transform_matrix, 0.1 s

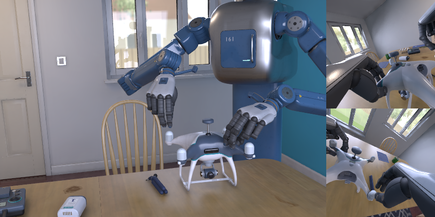R 648 -113 975, 1 0 -100, 96 29 1, 11, tips 21 50 176, 33 83 178, 9 83 177, -14 57 92, -30 56 83. L 656 167 921, 39 -36 -85, -90 4 -43, 26, tips 21 -42 176, 34 -92 178, 9 -86 178, -14 -60 82, -31 -58 74. Camera 1795 621 1283, -82 -54 -18, -54 84 -4
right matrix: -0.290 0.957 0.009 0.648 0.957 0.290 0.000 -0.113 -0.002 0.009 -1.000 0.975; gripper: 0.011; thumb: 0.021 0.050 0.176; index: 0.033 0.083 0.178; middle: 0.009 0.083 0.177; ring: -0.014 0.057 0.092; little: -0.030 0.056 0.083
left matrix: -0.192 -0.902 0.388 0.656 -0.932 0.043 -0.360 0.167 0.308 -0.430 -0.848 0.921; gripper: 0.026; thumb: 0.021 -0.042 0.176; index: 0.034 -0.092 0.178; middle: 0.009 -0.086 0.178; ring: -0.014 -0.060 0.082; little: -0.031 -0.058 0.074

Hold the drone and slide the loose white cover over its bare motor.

right matrix: -0.290 0.957 0.007 0.648 0.957 0.290 -0.001 -0.112 -0.003 0.007 -1.000 0.992; gripper: 0.013; thumb: 0.021 0.049 0.176; index: 0.033 0.084 0.178; middle: 0.009 0.084 0.178; ring: -0.014 0.057 0.093; little: -0.030 0.055 0.084
left matrix: -0.191 -0.903 0.385 0.656 -0.933 0.044 -0.358 0.167 0.306 -0.428 -0.850 0.918; gripper: 0.012; thumb: 0.021 -0.046 0.175; index: 0.034 -0.088 0.177; middle: 0.009 -0.084 0.177; ring: -0.015 -0.060 0.082; little: -0.030 -0.058 0.075
